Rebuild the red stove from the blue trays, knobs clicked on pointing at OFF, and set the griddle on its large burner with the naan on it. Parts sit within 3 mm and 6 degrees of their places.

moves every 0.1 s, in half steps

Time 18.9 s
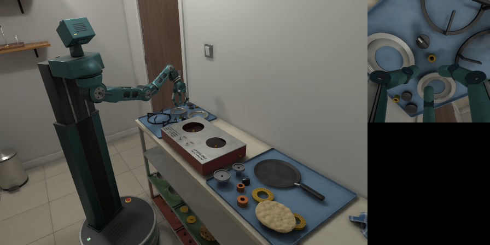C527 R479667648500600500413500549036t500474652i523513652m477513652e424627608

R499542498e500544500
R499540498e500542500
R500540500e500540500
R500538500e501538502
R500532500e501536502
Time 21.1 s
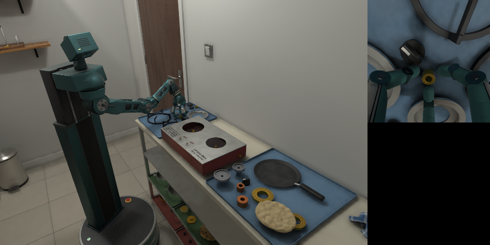C527 R477690649500600500413500549036t500474652i523513652m477513652e422648607

hold
Rt500505500i497498500m503498500
hold
Rt500505500i496498500m503498500
Rt500505500i496498500m504498500
Rt500505500
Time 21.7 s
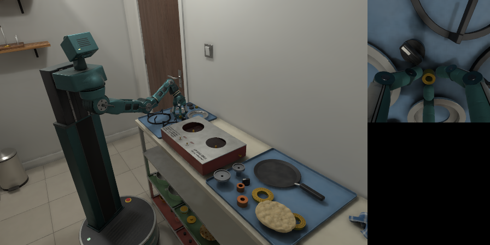C527 R477690649500600500413500549026t500480652i519511652m481511652e422648607

Rt500505500i496498500m504498500
Rt500505500i496498500m504498500
Rt500505500i496498500m504498500
Rt500501500i499500500m501500500
Rt500505497i494496497m506496497
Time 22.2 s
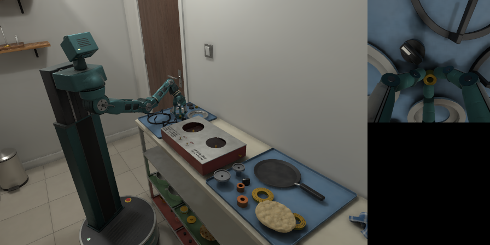C527 R477690649500600500413500549018t500485653i516509653m484509653e422648607

Rt500510494i488493493m512493493
Rt500513493i484491490m516491490
Rm516491491
Ri485492492
hold
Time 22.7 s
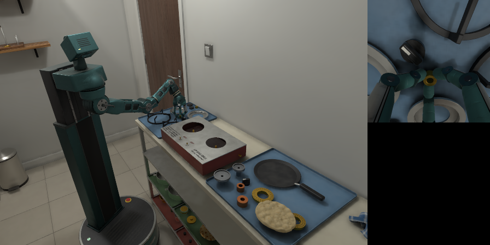C527 R477690649500600500413500549015t500487652i514508651m485509652e422648607

hold
R500490500500502500500
R503480496
R512464483500504500500
R522452464500506500500
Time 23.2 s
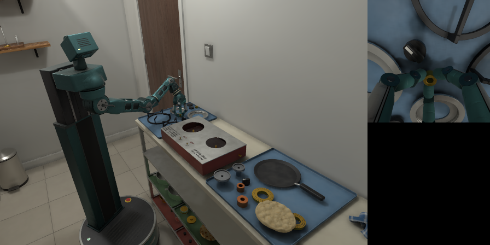C527 R478686648500600500414500551015t500487652i514508651m485509652e423647607

R538446441500510500500
R547448423500514500500
R551452414500516500500
R552454412500518500500
R551456410500518500500
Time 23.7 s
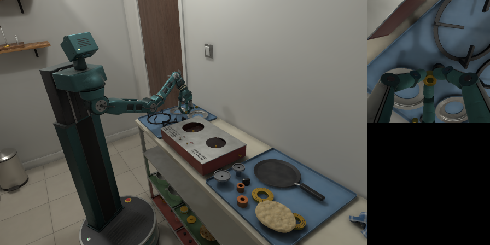C527 R490673628500600501421500561015t500487652i514508651m485509652e433645599

R550458408500518500500
R548466404498518501500
R548474403500518500500
R546486399500518500500
R545494397500520500500
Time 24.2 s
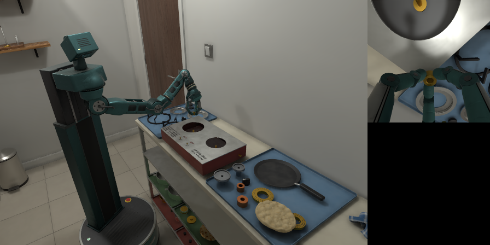C527 R503665603500600501432499574015t500487652i514508651m485509652e443643586

R542498396500520500500
R540500395500520500500
R538500396500518500500
R537500395500518500500i485493492m516491491
R535500391500520500500i485493492
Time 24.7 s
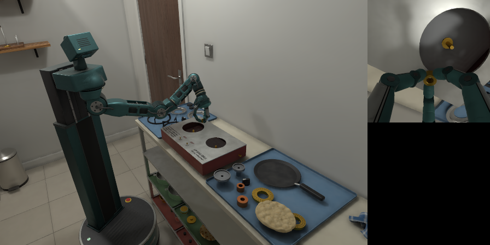C527 R514665575500600501446499584015t500487652i514508651m485509652e451641571

R533498392500520500500i485493492
R529498392500518500500i485493492
R526500391499518498500i485493493
R525500389499518498500i485493493
R524500392500518500500i485493493
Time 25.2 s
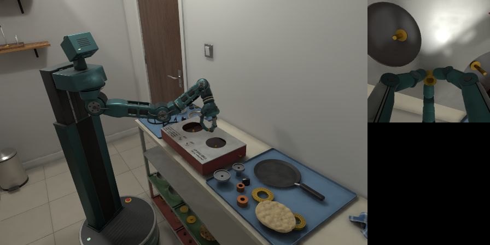C527 R522665546500600502462499592015t500487652i515508652m485509652e456637554

R519504399500516500500i485493492
R516510411499514498500i485493492
R510522439499510498500i485493492
R505530466t500511495i485493492
R503532487i485493492
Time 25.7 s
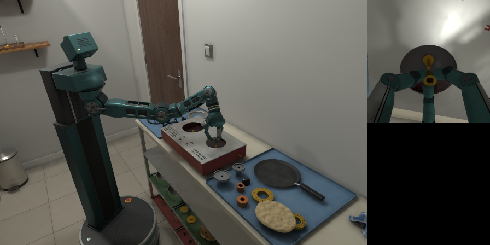C527 R525669526500600502472498596015t500487652i514508652m485509652e458633543

R501522497i485493492
R500510500i485493492
Ri485493492
R498500501i485493492
Ri485493492
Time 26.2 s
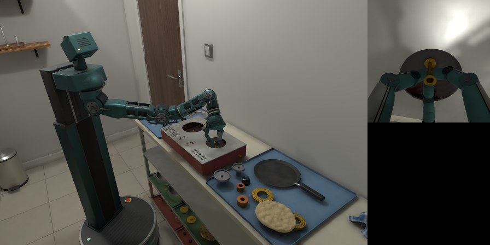C527 R525672526501600502472499596015t500487652i514508652m485509652e457635543

Ri485494492
Ri484494492
R500500500i484494492
Ri484494492
R501502502i484494492
R501504502i484494492
R501506502i484494492
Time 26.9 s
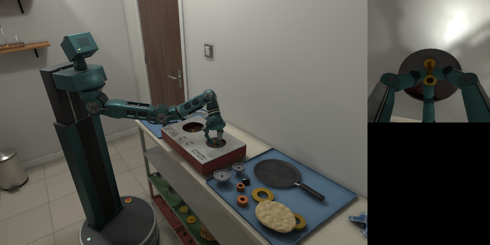C527 R526673526501600502472499596015t500487652i514508652m485509652e457635543

R500506500i484494492
R500510500i484494492
R500516500i484494492
R500520500i484494492
R500520500i484494492
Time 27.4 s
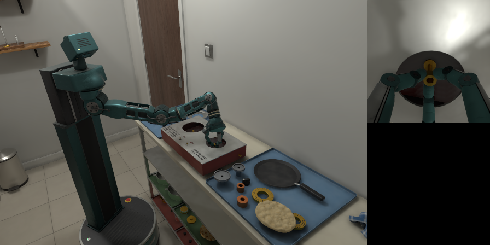C527 R526676527501600502472499596015t500487652i514508652m485509652e457637543

R500516500i484494492
R500510500i484494492
R500504500i484494492
Rt500508496i488496494m512493493
Rt500503499i496498498m504498498
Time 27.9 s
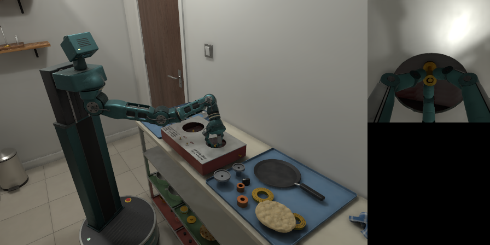C527 R526679527501600502472499596015t500486652i515508652m485509652e456638543

Rt500499500i501500500m499500500
Rt500499500
Rt500498500i501501500m499501500
Rt500498500i502501500m498501500
Rt500496500i504502500m497502500
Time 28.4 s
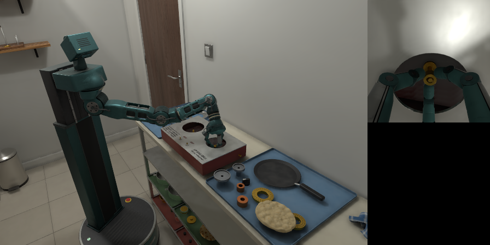C527 R526679527501600502472499596020t500484652i517510652m482510652e456638543

Rt500495500i503502500
Ri501501500m499501500
Rt500497500
hold
hold
hold
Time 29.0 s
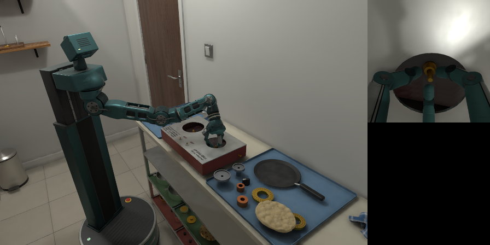C527 R526679527501600502472499596028t500478652i519511652m480511652e456638543

R500492500
R499482503
R502464513500496500500
R504450527500490500500t500497500i503502500m498501500
R508446547500484500500t500491500i508504500m493504500
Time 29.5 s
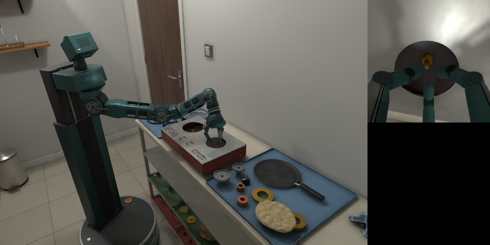C527 R526671530501600502467499594031t500476653i520512652m479512652e457634545

R509456563500478500500t500486500i512507500m488507500
R509472576500472500500t500484500i515509500m485509500
R508486583500470500500t500483500i516509500m484509500
R508494588500470500500t500483500i516509500m484509500
R505498591500470500500t500482500i516509500m484509500
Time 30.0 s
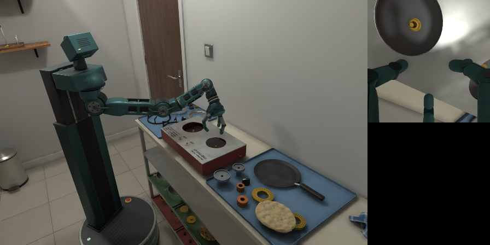C527 R528665552500600501444499583081t500450653i542524652m458524652e457631555

R501500591500468500500t500482500i516509500m484509500
R498500590500468500500t500482500i516509500m484509500
R495500589500468500500t500483500i516509500m484509500
R493500589500468500500t500486500i514508500m486508500
R489500590500468500500t500491500
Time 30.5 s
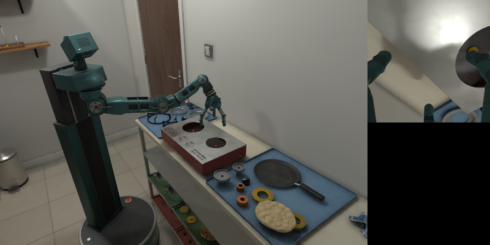C527 R527665576499600501422499563136t500423653i566538653m434538653e455631568

R488500589502470499500
R484500589502470499500
R481500588500468500500
R478500587500468500500
R477500588500470500500
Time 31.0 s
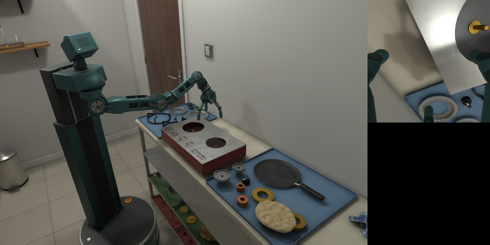C527 R522665599499600500408499538141t500421653i568539653m431540653e451631579

R473500589500470500500
R469500587500468500500
R467500586502468499500
R466502584502468499500
R463506583500470500500
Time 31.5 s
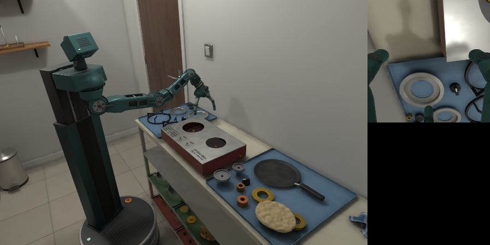C527 R514666622500600500401500510141t500421653i568539653m431540653e445631589

R461510582500470500500
R458514581500470500500
R458518577502470499500
R454520574501470502500
R452520575500470500500
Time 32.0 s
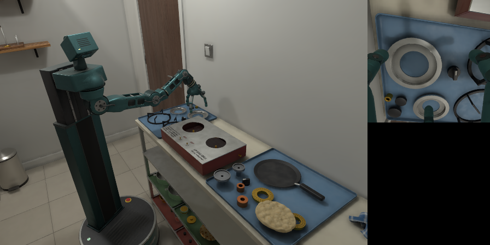C527 R502670643499600500402499482141t500421653i568539653m431540653e438633598

R448518575502470499500
R446520571502470499500
R445520570500470500500
R443520569500470500500
R442520567500470500500
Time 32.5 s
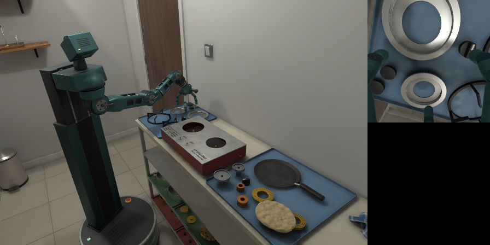C527 R487675662500600500410500456141t500421653i568539653m431540653e430635606

R441520565500470500500
R441518561503472501500
R444516554503474501500
R458512541500480500500
R473506527500488500500
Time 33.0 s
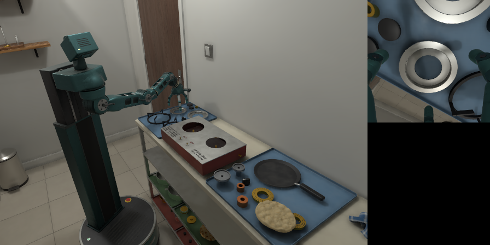C527 R474680676500600499423500437141t500421653i568539653m431540653e423635612

R486504512500494500500
hold
R500500500
hold
hold
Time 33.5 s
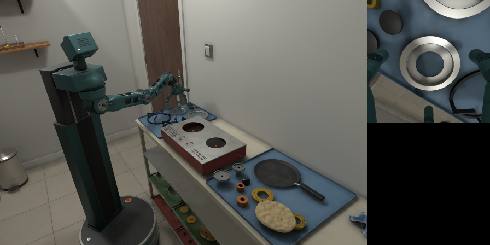C527 R473680677500600500424500435141t500421653i568539653m431540653e422635613

R499506498
R499514498
R499524498
R499530498
R499534498
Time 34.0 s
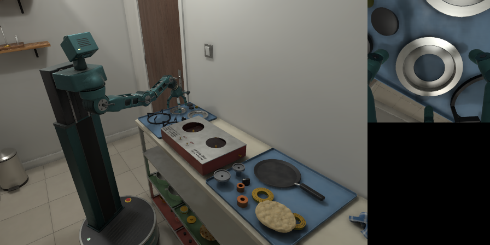C527 R472685676500600500424500436141t500421653i568539653m431540653e421638612

R500532500
R500522500
R500514500
hold
hold
